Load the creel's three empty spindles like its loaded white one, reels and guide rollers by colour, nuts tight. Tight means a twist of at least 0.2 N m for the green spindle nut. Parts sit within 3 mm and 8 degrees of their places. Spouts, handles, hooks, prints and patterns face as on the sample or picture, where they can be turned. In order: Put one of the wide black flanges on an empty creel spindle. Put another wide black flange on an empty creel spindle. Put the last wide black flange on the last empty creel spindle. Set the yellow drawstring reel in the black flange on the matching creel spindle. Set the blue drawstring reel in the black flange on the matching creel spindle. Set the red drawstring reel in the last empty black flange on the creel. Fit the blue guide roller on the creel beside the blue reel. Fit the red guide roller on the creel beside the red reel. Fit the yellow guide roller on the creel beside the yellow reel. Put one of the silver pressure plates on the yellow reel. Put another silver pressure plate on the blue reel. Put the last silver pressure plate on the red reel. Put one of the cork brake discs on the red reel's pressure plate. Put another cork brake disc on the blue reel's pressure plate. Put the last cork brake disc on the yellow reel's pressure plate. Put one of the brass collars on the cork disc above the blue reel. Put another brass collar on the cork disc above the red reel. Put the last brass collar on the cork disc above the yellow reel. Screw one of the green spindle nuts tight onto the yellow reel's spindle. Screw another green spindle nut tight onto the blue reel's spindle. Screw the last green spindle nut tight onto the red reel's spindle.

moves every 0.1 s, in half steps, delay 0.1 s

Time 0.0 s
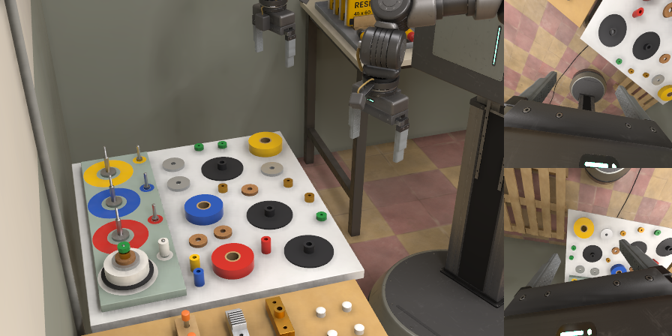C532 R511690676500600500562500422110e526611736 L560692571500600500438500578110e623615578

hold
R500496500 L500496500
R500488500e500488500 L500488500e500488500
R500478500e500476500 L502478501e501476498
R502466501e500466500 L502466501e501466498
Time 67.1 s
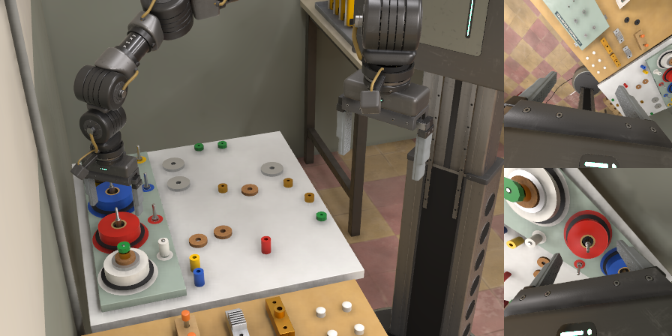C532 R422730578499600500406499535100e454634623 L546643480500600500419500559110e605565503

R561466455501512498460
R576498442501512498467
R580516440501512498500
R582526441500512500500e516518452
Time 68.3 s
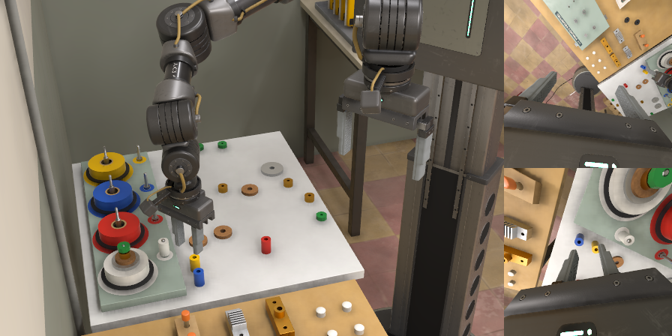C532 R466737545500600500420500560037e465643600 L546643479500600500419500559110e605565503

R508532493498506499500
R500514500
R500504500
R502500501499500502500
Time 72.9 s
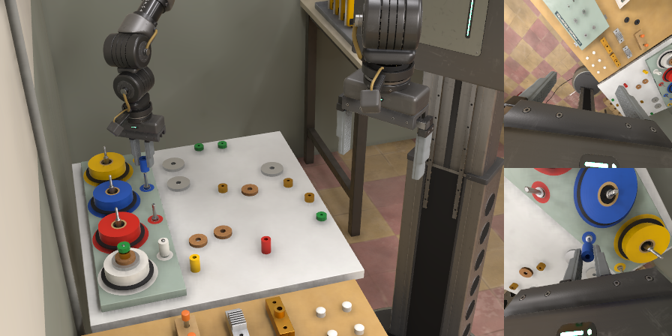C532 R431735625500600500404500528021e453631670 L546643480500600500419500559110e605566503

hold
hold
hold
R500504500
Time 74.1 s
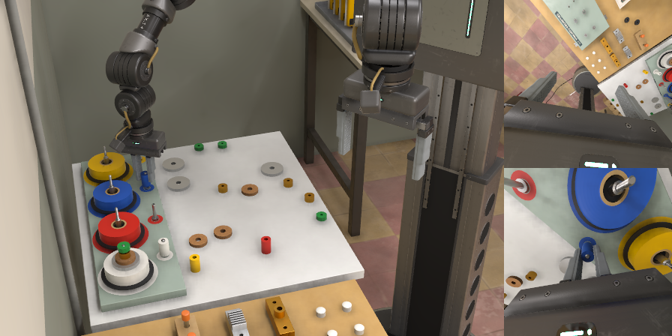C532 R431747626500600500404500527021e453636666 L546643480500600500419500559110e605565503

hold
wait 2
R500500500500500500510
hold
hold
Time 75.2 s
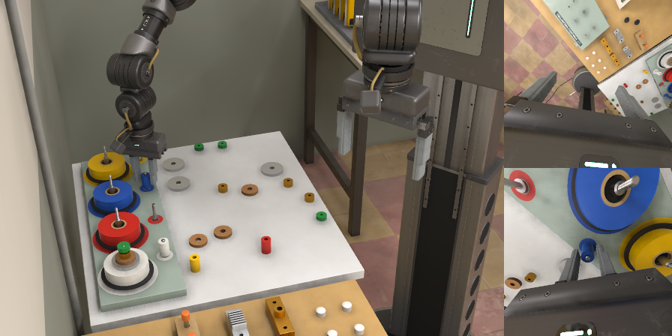C532 R431747626500600500404500527037e453636666 L546643479500600500419500559110e605565503

R503426499
R509412496
R535426475
R563454451
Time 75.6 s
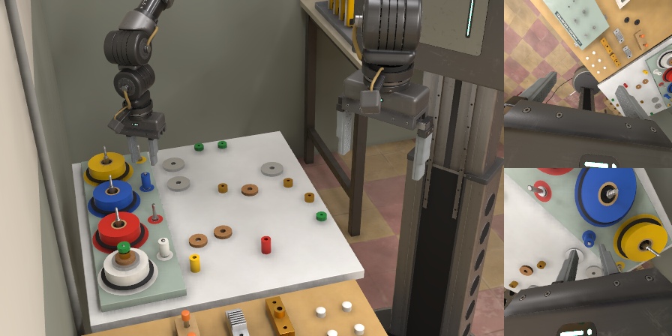C532 R434730623500600500404500528038e453628672 L546643480500600500419500559110e605565503

R579486437
R584506433
R585518434e491518439
R585520434e492518433
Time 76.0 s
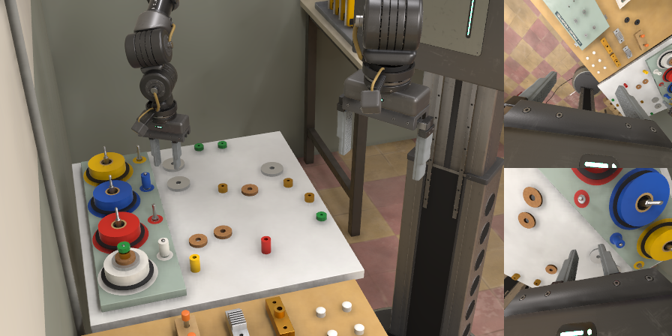C532 R451729609500600500404500528038e452631663 L546643479500600500419500559110e605565503

R587520434
R588520437500500500500
R585520435
R585520434
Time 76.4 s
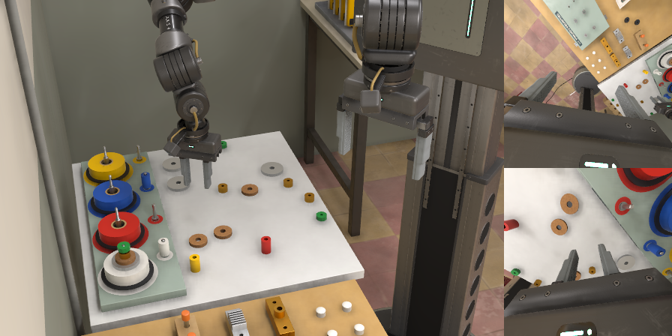C532 R468733597500600500404500528038e451635651 L546643480500600500419500559110e605565503

R585520435
R585520435
R585522435e528530402
R585522435
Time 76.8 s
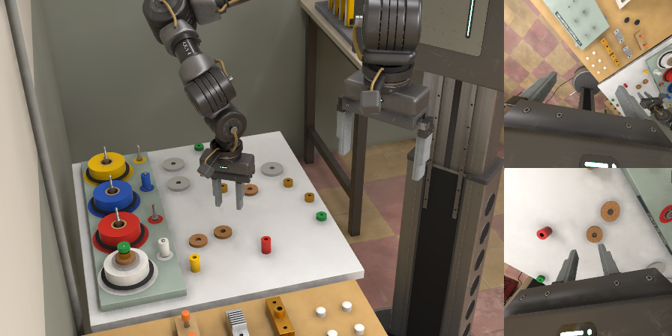C532 R489738581500600500404500528038e456645625 L546643479500600500419500559110e605565503

R577522441
R567524449
R548524464
R528520481
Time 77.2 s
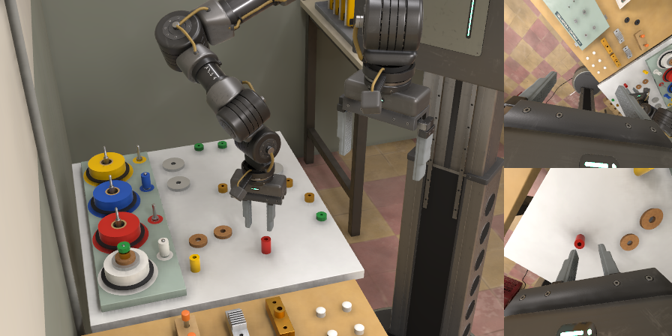C532 R503744570500600500404500528038e464651609 L547643479500600500419500559110e605565503

R511510492
hold
R499500502
hold
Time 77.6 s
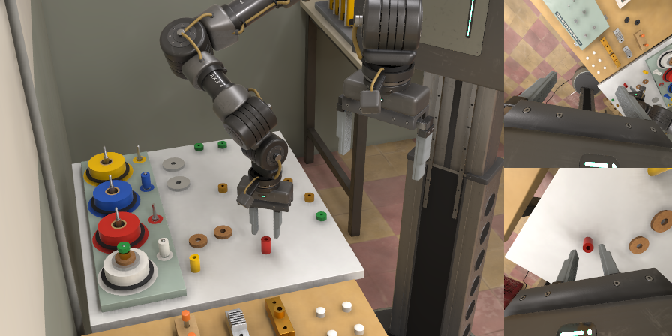C532 R504745569500600500404500528038e465652608 L546643480500600500419500559110e605565503

hold
hold
R500520500
R500538500
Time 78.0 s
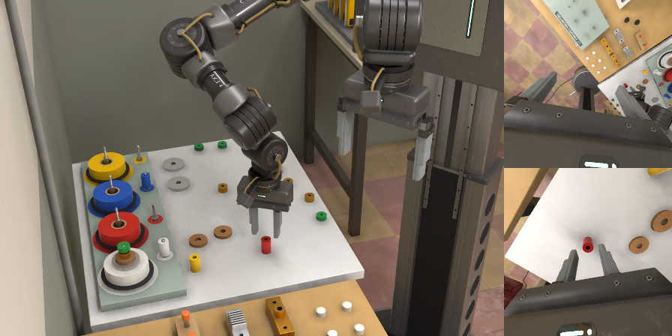C532 R504745569500600500404500528038e465652608 L546643479500600500419500559110e605565503

R499540502
R499532502
R500518500
hold
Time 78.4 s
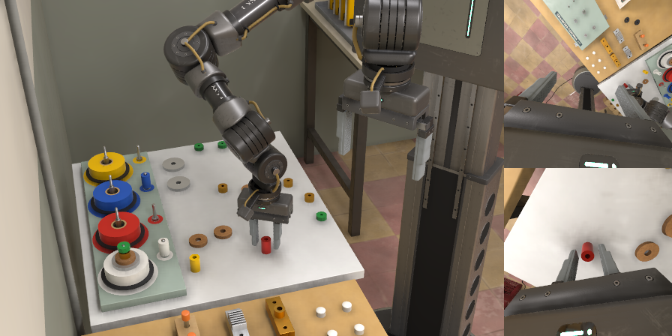C532 R504754569500600500404500528038e467657609 L546643479500600500419500559110e605565503

hold
R502500501500500500475
hold
hold
hold
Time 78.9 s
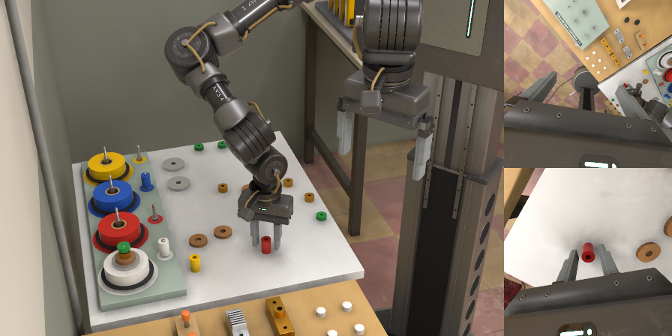C532 R504754569500600500404500528023e467657609 L546643479500600500419500559110e605565503

hold
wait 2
R499500502500500500490
hold
R500500500
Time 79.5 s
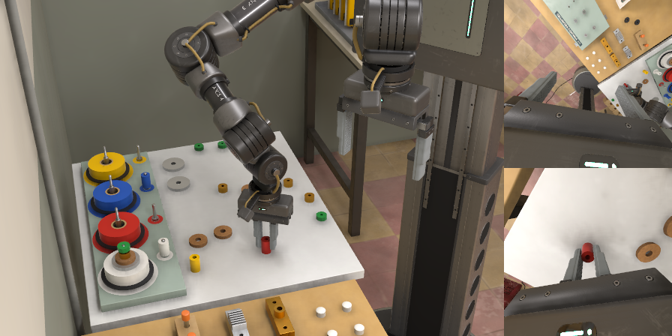C532 R504754569500600500404500528020e467657609 L546643479500600500419500559110e605565503

hold
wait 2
R492482503
R480466508
R455456518
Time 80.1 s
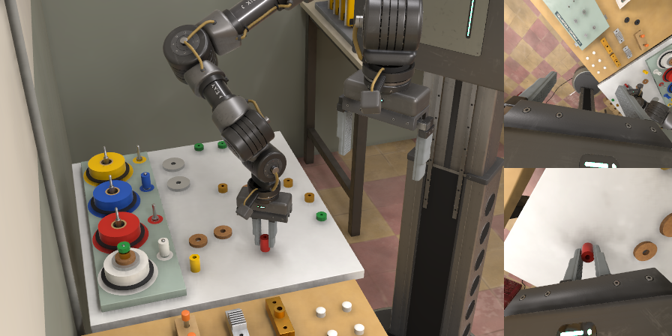C532 R502750570500600500404500528020e465655610 L546643479500600500419500559110e605565503

R431456525
R412462532
R406472535e463454564
R403478536
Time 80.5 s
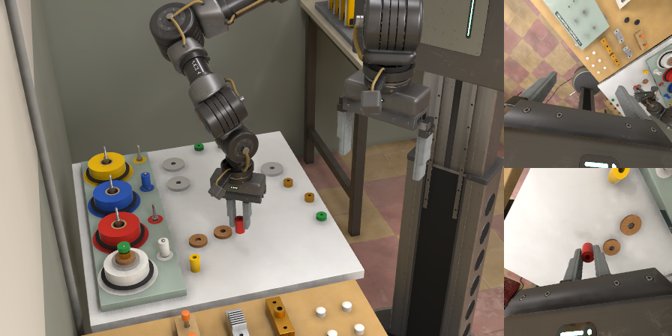C532 R485742576500600500404500528020e457646623 L546643480500600500419500559110e605566503

R403478536
R406478535
R406478535
R403480536
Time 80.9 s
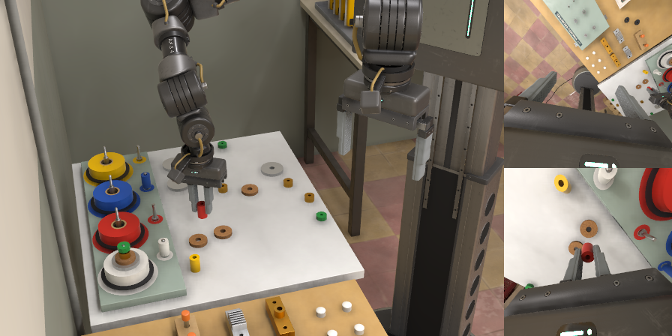C532 R464737584500600500404500527020e452639636 L546643479500600500419500559110e605565503

R403482536
R411486533
R422492530
R444500521
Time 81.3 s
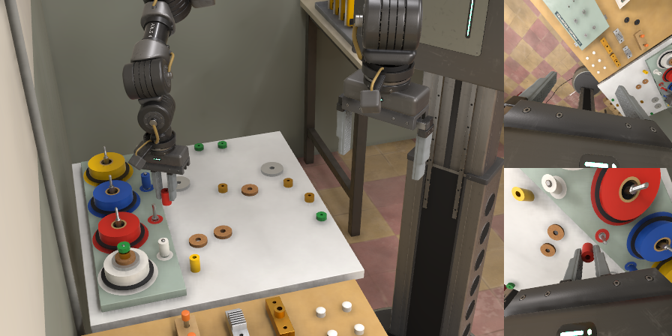C532 R444734591500600500404500527020e451635644 L546643480500600500419500559110e605565503

R467506512
R487506504
hold
hold
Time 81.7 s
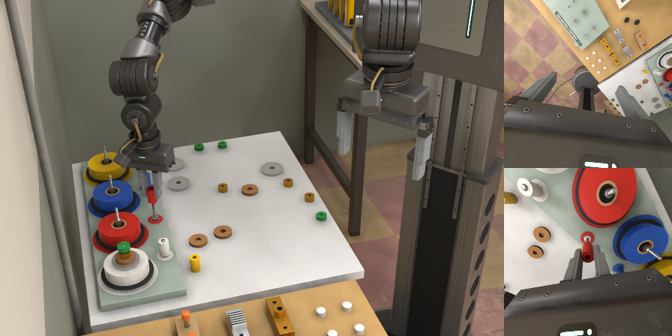C532 R440735593500600500404500527020e451635644 L546643479500600500419500559110e605565503

hold
hold
R503500499
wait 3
R500502500
R500508500
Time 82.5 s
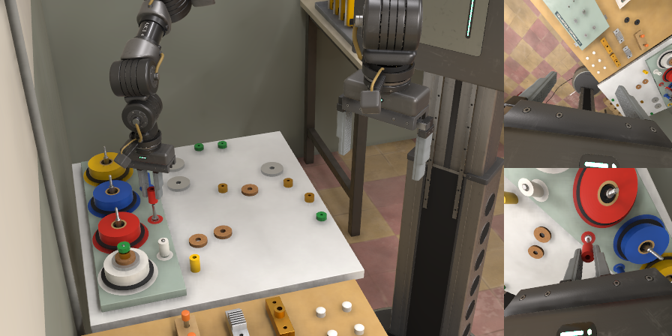C532 R440735593500600500404500527020e451635644 L546643479500600500419500559110e605565503

R500520500
R500530500
R500538500
R502542501
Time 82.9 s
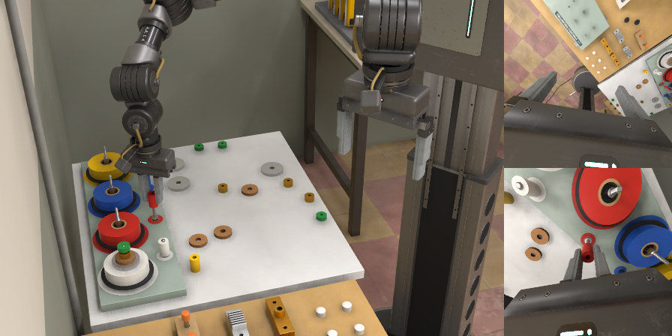C532 R440741593500600500404500528020e452639642 L546643480500600500419500559110e605565503

R500534500
R500522500
R500510500
hold
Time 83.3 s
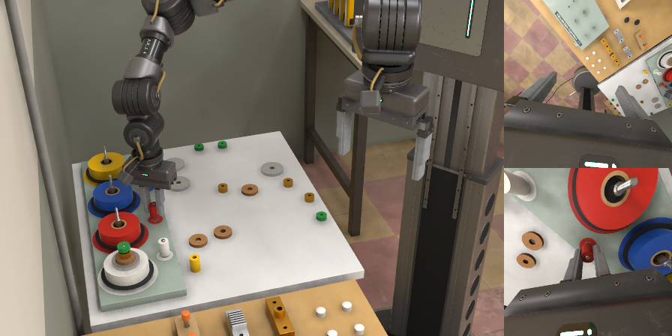C532 R440747593500600500404500528020e453642641 L546643479500600500419500559110e605565503

hold
hold
R500500500500500500511
hold
hold
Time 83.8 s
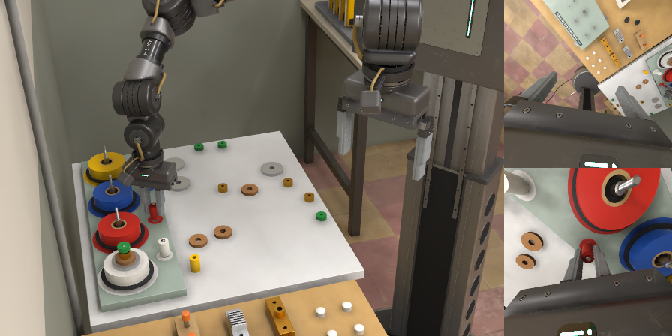C532 R440747593500600500404500527025e453642641 L546643479500600500419500559110e605565503

hold
hold
hold
R502482501500502500507
R503460499500506500500
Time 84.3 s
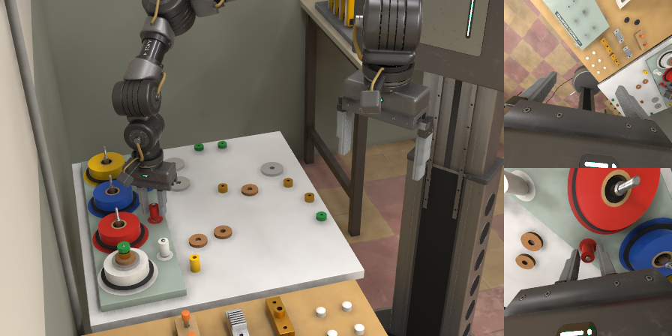C532 R440746593500600500404500528038e452641641 L546643479500600500419500559110e605566503

R502436496500512500500
R507422490500518500500e490456511
R524432465500520500500
R543454437500518500500
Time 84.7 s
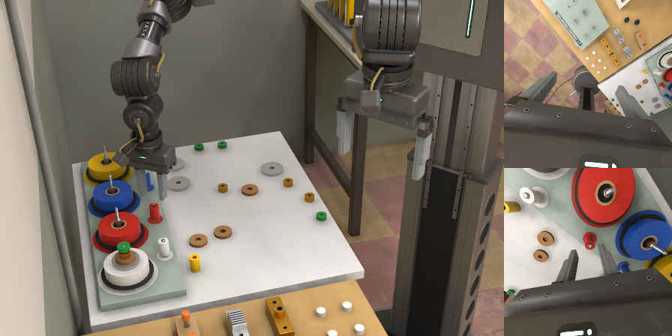C532 R442732590500600499408500539038e451634643 L546643480500600500419500559110e605566503

R554476420500518500500
R556492416501518498500
R555504418503518499500
R555512418500518500500
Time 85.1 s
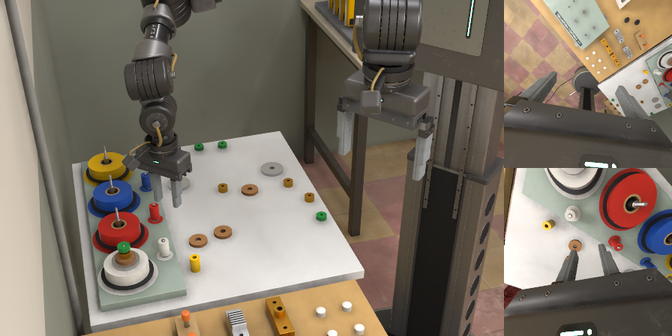C532 R454729572500600500414500551038e453635627 L546643479500600500419500559110e605566503

R554522420500520500500
R551534427500520500500
R541552442500518500500
R526562462499518502500
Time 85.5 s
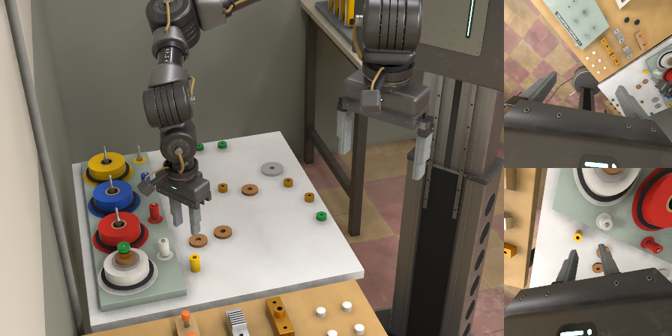C532 R464736556500600500423500563038e460642611 L546643479500600500419500559110e605565503

R514554482499514502500
R502536496498510499500
R499518502498506499500
hold
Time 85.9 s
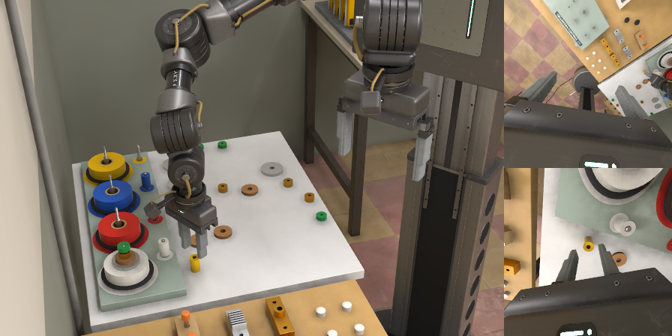C532 R466745554500600500428500570038e463648608 L546643479500600500419500559110e605565503

hold
hold
hold
hold
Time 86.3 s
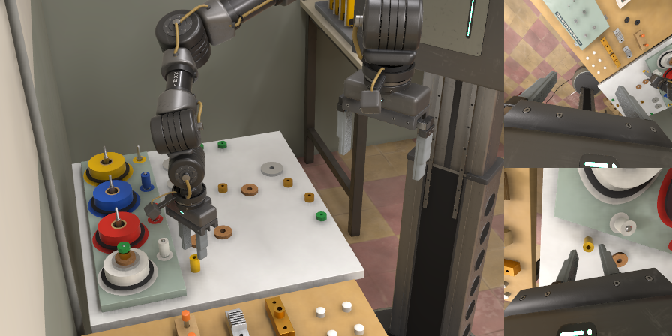C532 R466745554500600500428500570038e463648608 L546643479500600500419500559110e605566503

hold
hold
R499500502
hold
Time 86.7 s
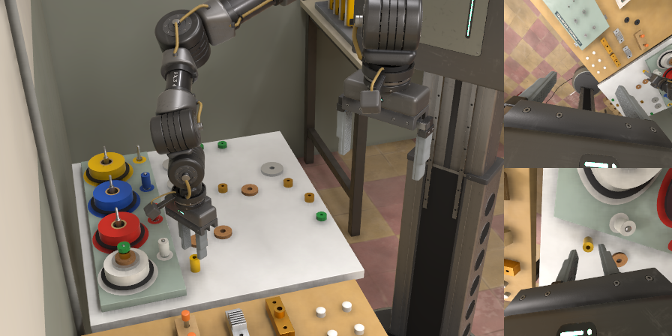C532 R466745554500600500428500569038e463648608 L546643479500600500419500559110e605566503

hold
hold
R500518500
R500538500
R502540501
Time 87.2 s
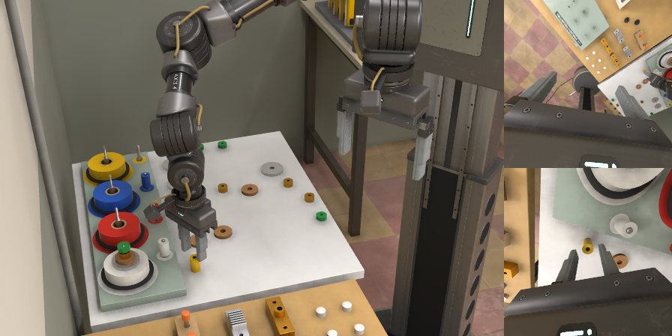C532 R466749554500600500428500570038e464650607 L546643480500600500419500559110e605566503

R502532501
R500518500
hold
hold
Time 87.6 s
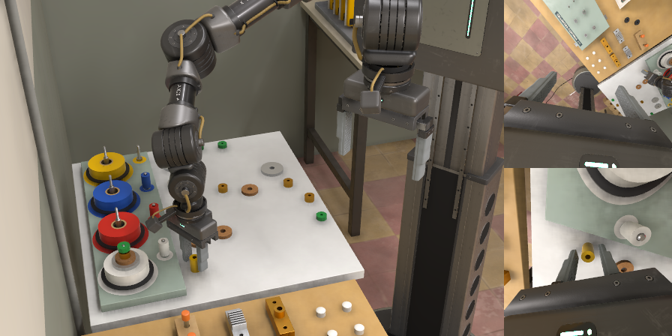C532 R466754554500600500428500569038e466653607 L546643479500600500419500559110e605566503

R499498502500500500475
hold
R500500500
hold
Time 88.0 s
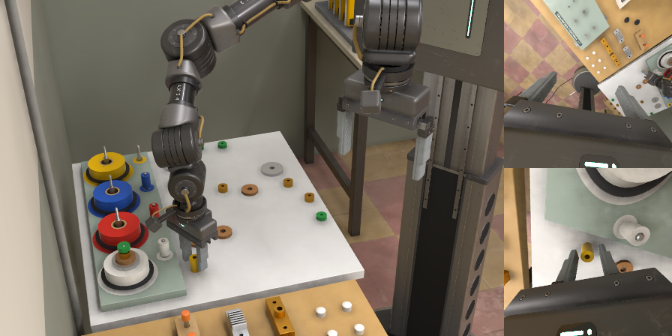C532 R466753554500600500428500569030e465653607 L546643479500600500419500559110e605566503

hold
hold
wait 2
R500480500500498500500
R499456502500496500500
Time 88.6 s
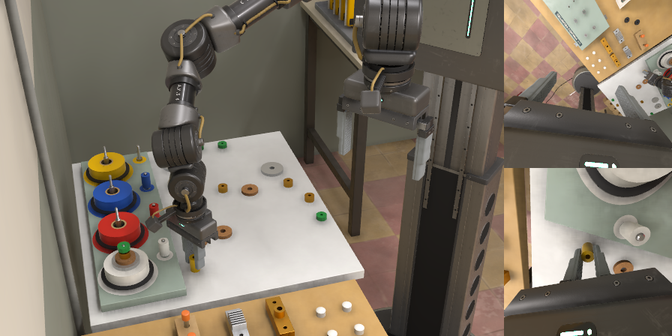C532 R466752554500600500428500569020e465652607 L546643479500600500419500559110e605566503

R494434517500492500500
R485424539500490500500e461448545
R471440566500488500500e458454569
R462464588501488498500e462466584
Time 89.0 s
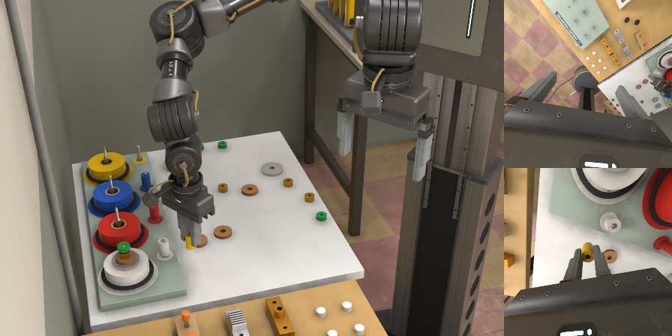C532 R463739560499600499424500565020e460645613 L546643479500600500419500559110e605566503

R458484600501488498500
R457492602500488500500
R457494602500488500500
R457494602500488500500
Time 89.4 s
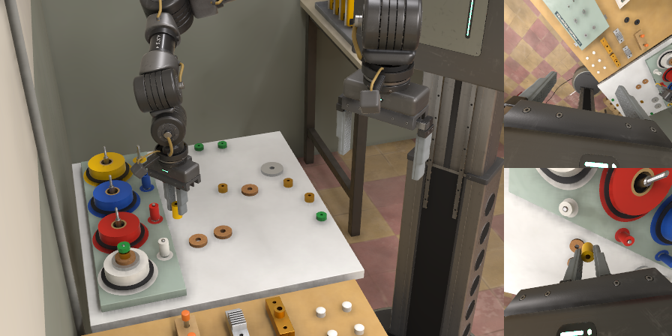C532 R453735584500600499418500557020e452638638 L546643480500600500419500559110e605566503

R458496600501488498500
R458496600501488498500
R456496603502488501500
R456496603500488500500
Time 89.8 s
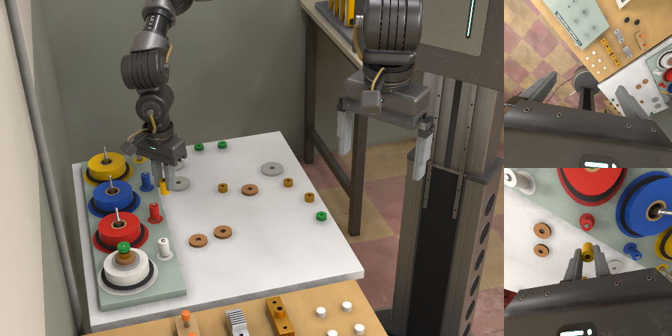C532 R445734603500600500413500550020e451635653 L546643479500600500419500559110e605566503

R458496600500490500500
R457496602500490500500
R455494601500488500500
R455494601500488500500
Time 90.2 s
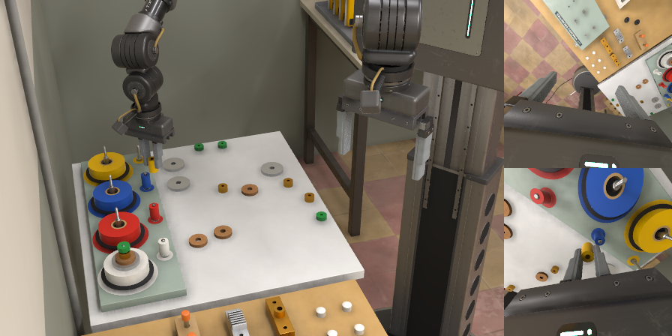C532 R434734628500600500409500541020e454630675 L546643480500600500419500559110e605566503

R458496600500488500500
R459498598499488502500
R461502590499488502500
R465504581502490501500
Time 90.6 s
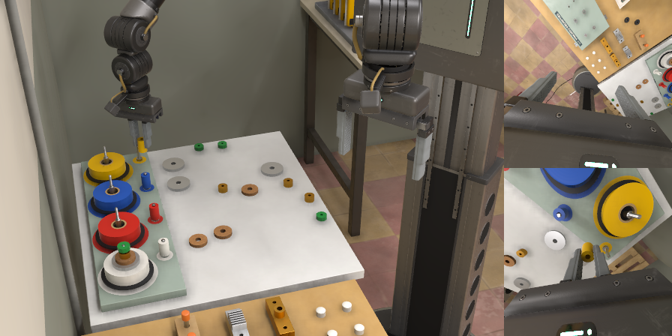C532 R425733649500600499405500532020e458627686 L546643480500600500419500559110e605566503

R475508557502492501500
R485512533500492500500
R495508513
R499502502
